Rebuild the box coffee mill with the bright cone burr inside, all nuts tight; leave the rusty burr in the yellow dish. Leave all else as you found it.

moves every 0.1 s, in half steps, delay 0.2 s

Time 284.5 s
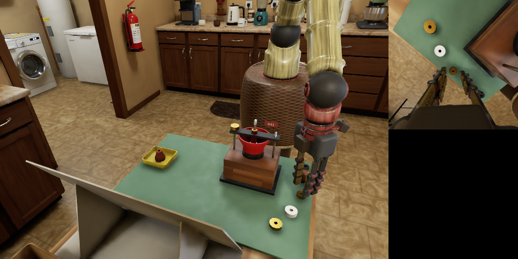C530 R571622381501600500466500594037e585487462

R498534502500500500479
R498538504
R498526502
R500510502
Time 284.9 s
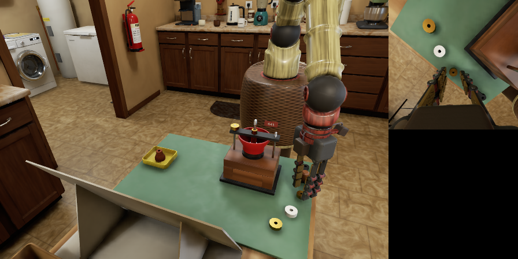C530 R571627381501600501466500594037e584491460

hold
hold
hold
hold
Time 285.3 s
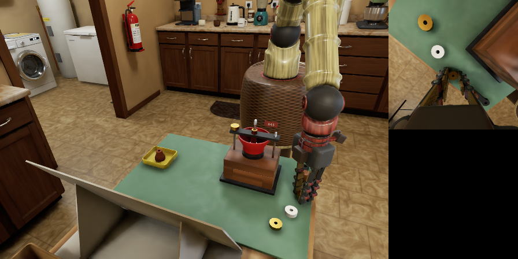C530 R571630381501600500466500594024e584492459

R498482502498496500500
R498464504498492500490
R498442504500482500500
R498430506500472500500
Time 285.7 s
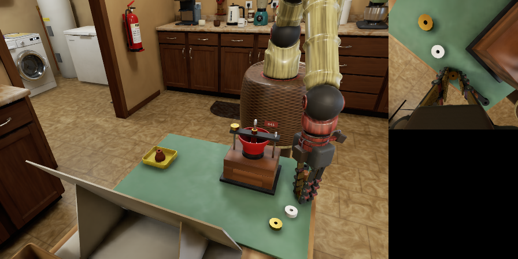C530 R571627381501600499464501593023e584489461

R496422504500464500500
R494420506500462500500
R492418508502462500500
R490418512502462500500
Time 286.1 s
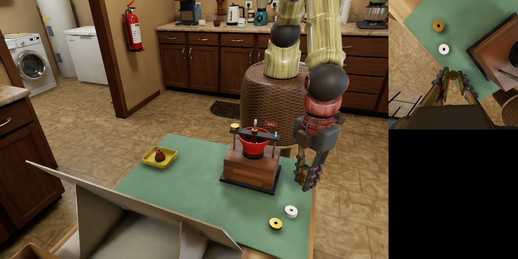C530 R571614381501600499446501584023e585481466

R488418516500462500500
R484420520500462500500
R479422526500462500500
R475428531502462500500
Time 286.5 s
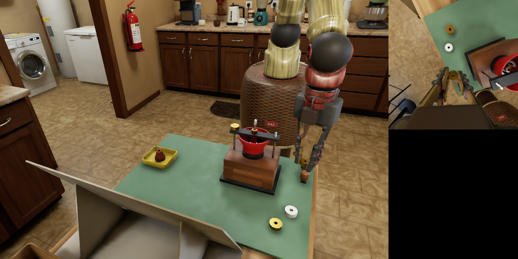C530 R569596384501600499423501563023e585473474

R469438541502462500500
R463448547500462500500
R459468553500462500500
R457484553500466500500
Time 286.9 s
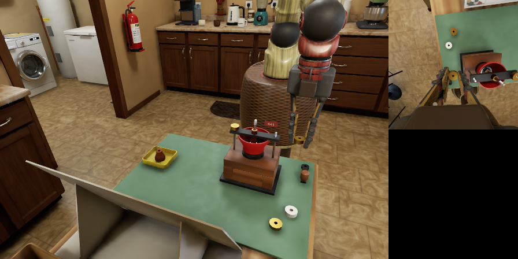C530 R563585390501600500410501543023e584466483

R463502547502472500500
R473510535502478500500
R486514518500486502500
R494514508500494502500
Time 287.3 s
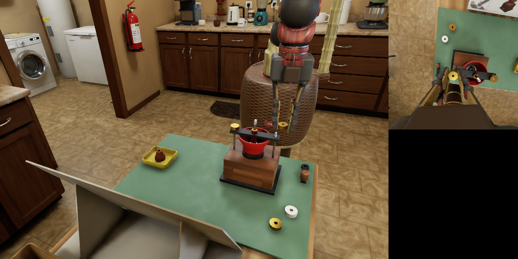C530 R556583400501600500402501521023e582463488

hold
hold
hold
hold
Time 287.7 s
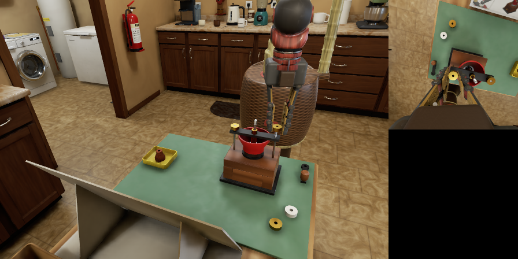C530 R555585401500600500401500517023e581463488

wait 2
R500500504
R500504504
R498506504
R498506504
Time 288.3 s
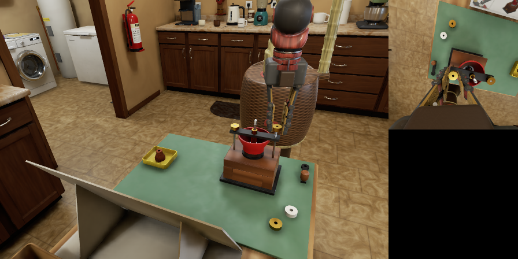C530 R555586401500600500401500517023e581463488

R498506504
R500508504
R500508504
R500506504
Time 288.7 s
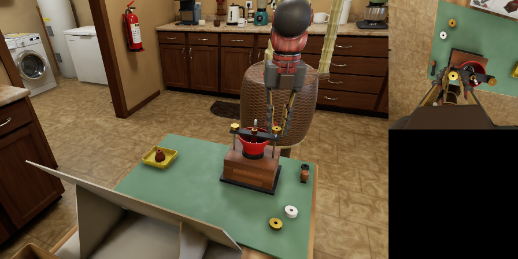C530 R554588401500600500401500517023e581464487

R500504504
hold
R500496504
hold
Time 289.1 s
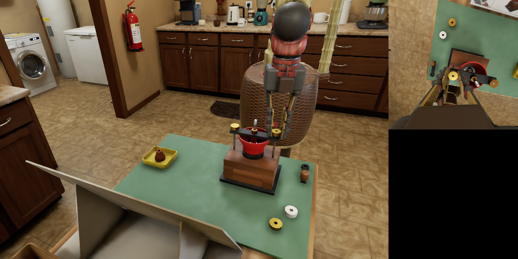C530 R554589401500600500401500517023e581464487

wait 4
R500496504500542498500
R500496504500584498500
R500496504500604500500
R500496504500606500500
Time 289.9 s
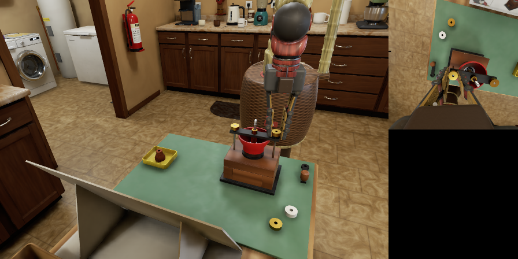C530 R554590401500600500406500535023e581464487

R500496504500608500500
R500496504500608500500
R500496504500608500500
R500496504500608500500
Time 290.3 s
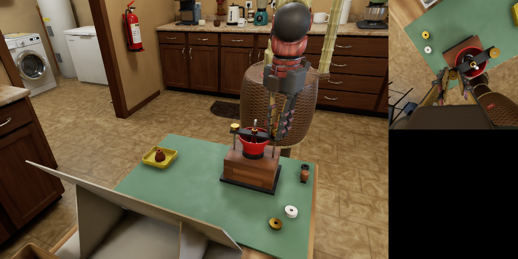C530 R554590401500600500456500590023e581465486

R500496504500608500500
R500496504500608500500
R500496504500606500500
R500496504500606500500
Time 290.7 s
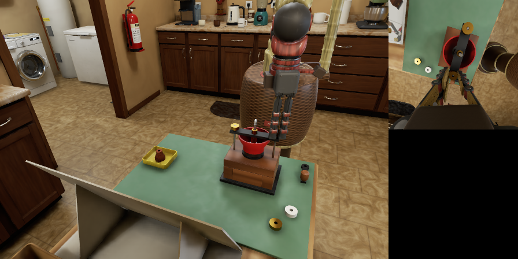C530 R555590401500600500530500595023e581465486

R500496504500608500500
R500496504500606500500
R500496504500596500500
R498496504500582500511
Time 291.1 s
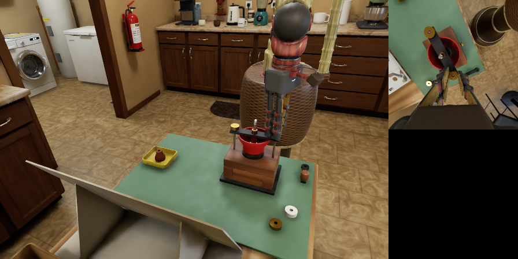C530 R555590401500600500588500548023e581465486

R498496504500560500500
R498496504500540500500
R498496504500520500500
hold
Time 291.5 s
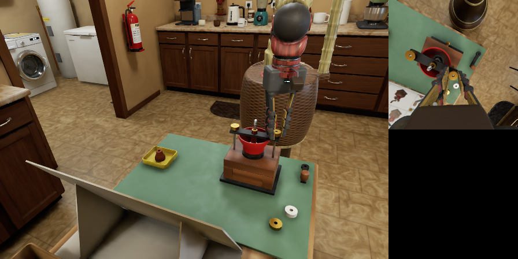C530 R555590401500600500600500499024e581465487

hold
R500498502
R500498502500500500500
hold
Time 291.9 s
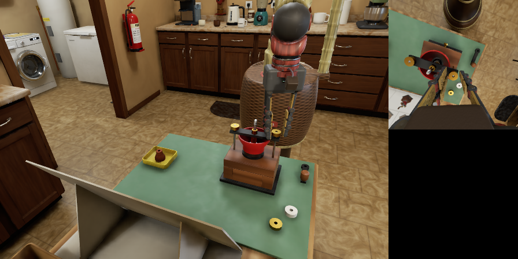C530 R554590402500600500600500493034e581465486

hold
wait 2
R498496504500454500500
R498496504500408500500
R500496502500384500500
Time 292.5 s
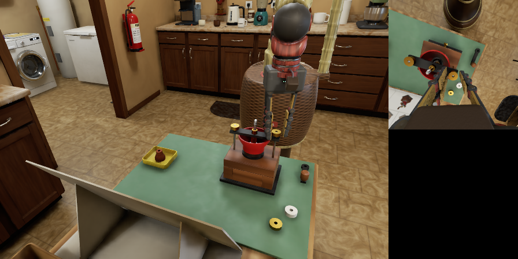C530 R555590402500600500600500495034e581465486

R500496502500384500500
R500496502500384500500
R498496504500384500500
R498496504500382498500
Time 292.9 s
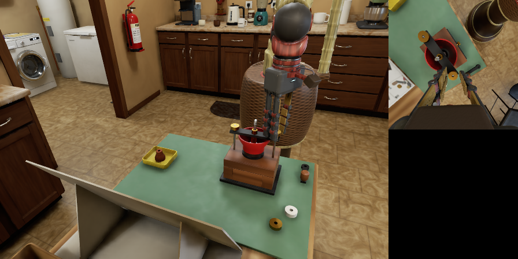C530 R555590401500600500565500576034e581465486

R498496504500382498500
R498496502500384500500
R500496502500384500500
R500496502500384500500
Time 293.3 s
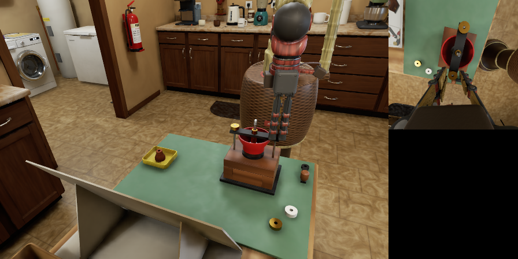C530 R554589402500600500497500600034e581465486

R498496504500384500500
R498496504500382500500
R498496504500382498500
R500496502500384498500
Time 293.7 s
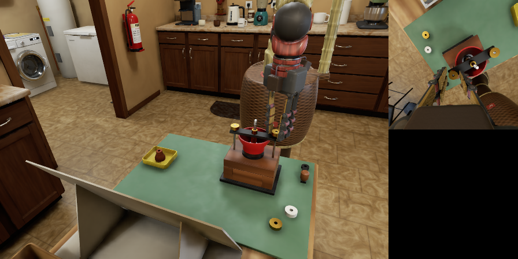C530 R555589402500600500424500565034e581464487

R498496502500384500500
R500496502498384500500
R500496504498384500500
R498496504500384500500
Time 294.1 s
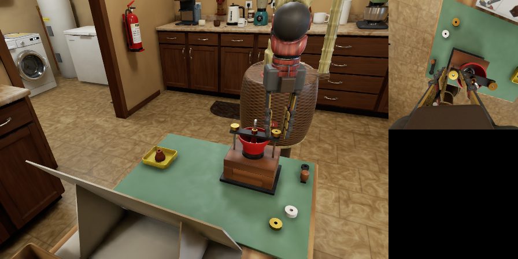C530 R554589401500600500401500487034e581464487

R498496504500382500500
R498498502500382500500
R500498502500384500500
R500496502500384500500
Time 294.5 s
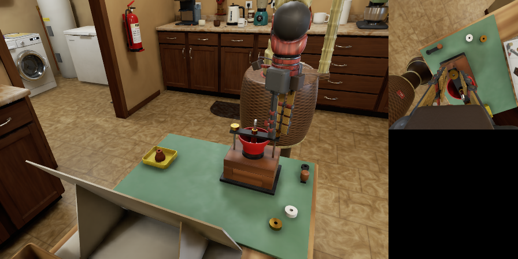C530 R555589402501600500443500418034e581464487

R500494502500384500500
R498496504498384500500
R498496504498386500500
R498496504500398500500
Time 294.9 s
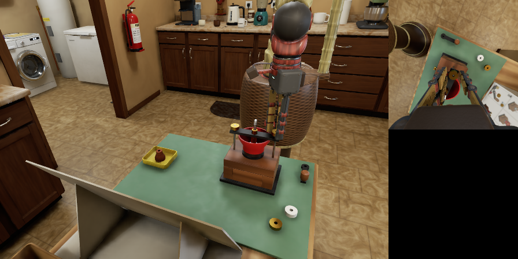C530 R555589401500600500522500402034e581464487

R500496502500416500486
R500498500500440500500
R498498500500462500500
R498496502500482500500
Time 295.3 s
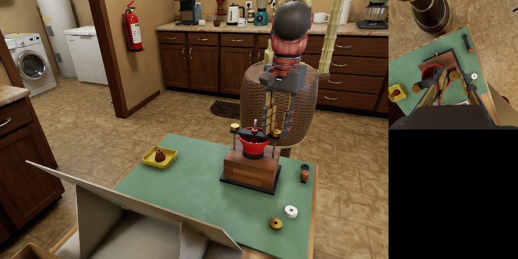C530 R555589401500600500581500441034e581464487

hold
hold
hold
hold
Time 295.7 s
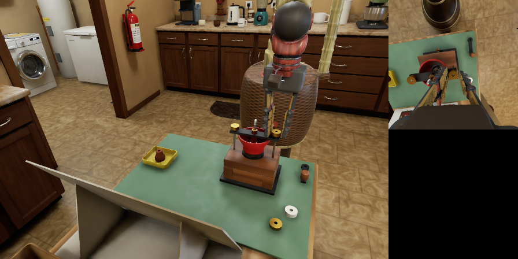C530 R555589401500600500585500448025e581464487

hold
R498496504500500498494
R498496504500506498500
R498496504500546500500
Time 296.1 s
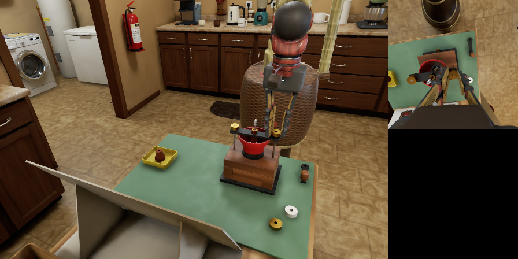C530 R554589401500600500585500448024e581464487

R500498504500588500500
R500498504500612500500
R500498502500616500500
R500498502500616500500
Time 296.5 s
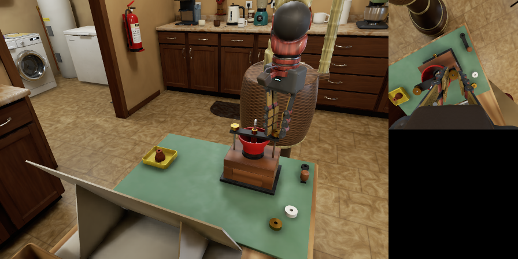C530 R554589401501600500548500412024e581464487

R500498502500616500500
R500498502500618500500
R500498502500618500500
R500498502500616500500
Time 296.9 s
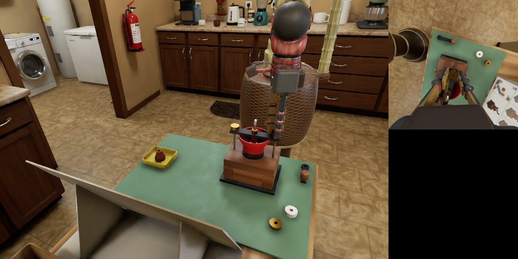C530 R554589401500600500468500405024e581465486

R500498502500616500500
R500498502500618500500
R500498502500618500500
R500498502500616500500
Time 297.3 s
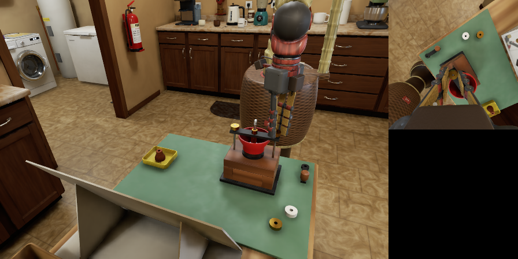C530 R554589401500600500408500461024e581465486

R500498502500616500500
R500498502500616500500
R500498502500618500500
R500498502500618500500
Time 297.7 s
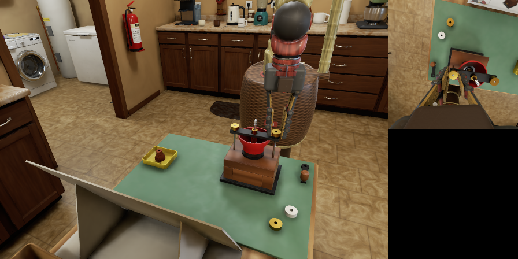C530 R554589401500600500409500541024e581465486

R500498502500616500500
R498498502500616502500
R498498502500618502500
R498498502500618500500
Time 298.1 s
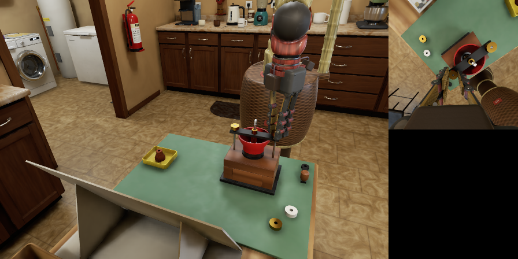C530 R555589401500600500469500595024e581465486

R498498502500616500500
R498498502500616500500
R498498502500616500500
R498498502500618500500
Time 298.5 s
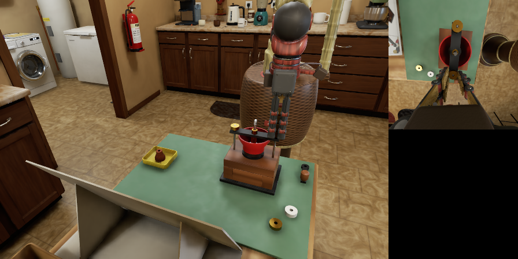C530 R555589401500600500550499587024e581465486

R498498502500614500500
R498498502500602500500
R498498502500584500510
R498498502500560500500
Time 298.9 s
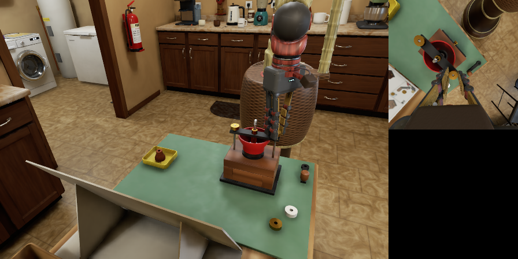C530 R555589401501600500598499517024e581465486

R498498502500538500500
R498498502500518500500
R500496504500506500500
hold
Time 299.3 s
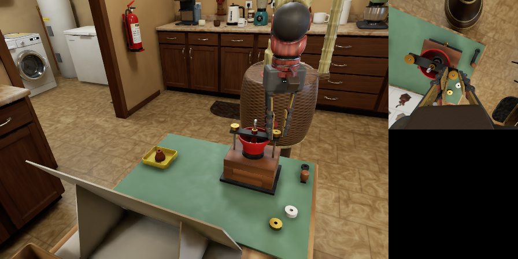C530 R554589401501600500600499494034e581465486

hold
hold
hold
R498498502500454500500
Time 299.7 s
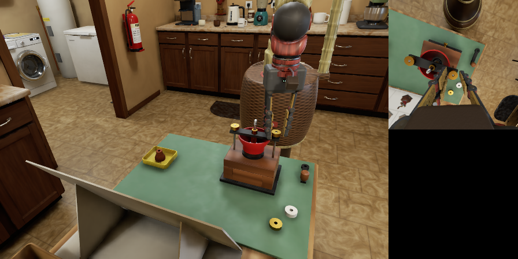C530 R555589401501600500600499493034e581465486

R498496502500408500500
R498496504500386500500
R500496504500384500500
R500498504498382500500
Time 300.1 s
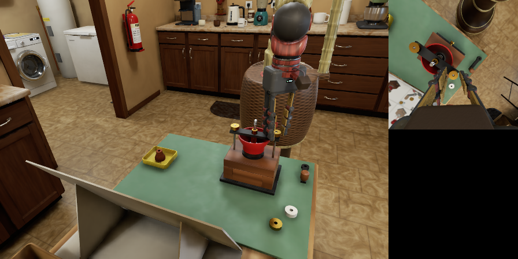C530 R554589401500600501590499543034e581465486

R500496502498382500500
R498496502500384500500
R498496502500384500500
R498498504500384500500
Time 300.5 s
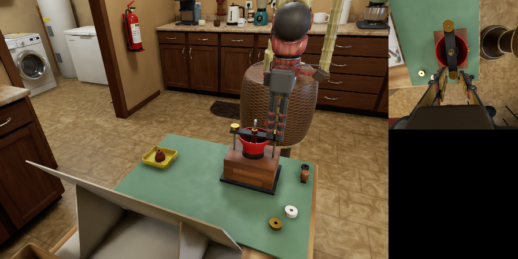C530 R555589401500600500528500596034e581464486

R498498504500384500500
R500496504500384500500
R500496502500384500500
R498496502500382500500
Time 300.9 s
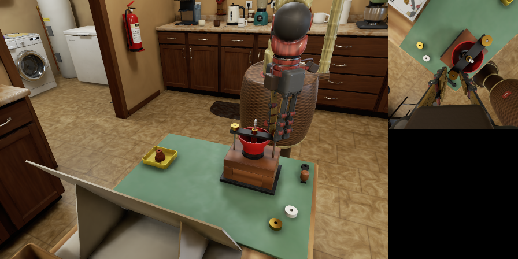C530 R555589401500600500440500580034e581464487

R498498502500382500500
R498498504500384500500
R500496504500384500500
R500496504500384500500
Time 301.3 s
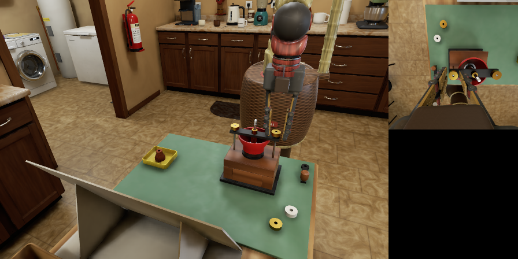C530 R554589401500600500400500508034e581465487

R500496502500384500500
R498498502500384500500
R498496502500384500500
R498496502500384500500
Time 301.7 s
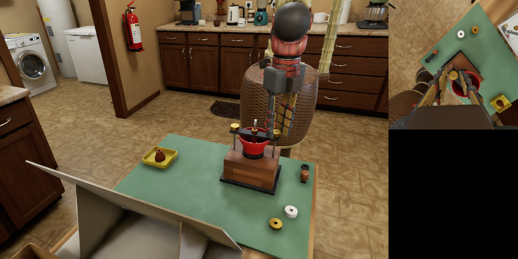C530 R555589401500600500420500440034e581465486

R500496502500382500500
R500498504500382500500
R498496504500384500500
R498496504500384498500
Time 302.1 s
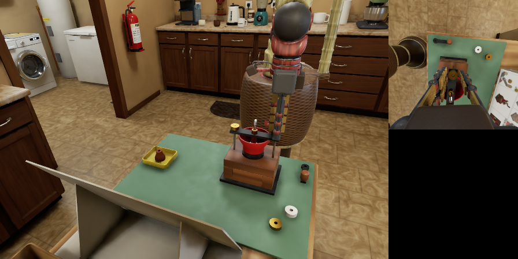C530 R555589401500600500491500400034e581465486

R498496502500386498500
R500498502498398500500
R500496502498416500486
R500496504500440500500
